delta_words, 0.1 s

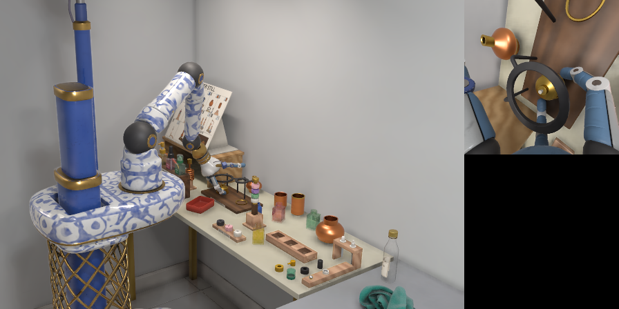R -19 953 2399, 53 83 20, -78 56 -28, 119, tips 0 -117 123, 37 21 147, -37 21 147. Base. Camera 996, 0 32 95, 100 -1 0

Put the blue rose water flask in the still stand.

R left 6 up 4 near 5 open 1t500499499i501500500m500500500 B500500500
